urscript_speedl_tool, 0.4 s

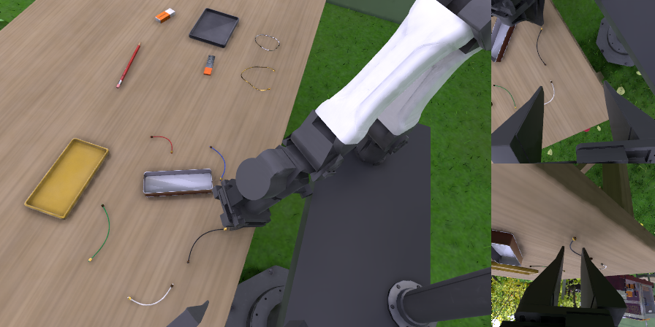R 46 594 218, -60 78 -19, 31 1 -95, 22. L 26 456 22, 9 89 45, 69 27 -68, 75. Camera 625, 10 86 51, 99 -12 0

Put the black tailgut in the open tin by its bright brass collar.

speedl(in_tool([0.000, 0.009, 0.046, -0.04, -0.06, 0.01]), a=5) # right
rq_move(180) # right
speedl(in_tool([0.000, 0.000, 0.000, 0.00, 0.00, 0.00]), a=5) # left
rq_move(0) # left
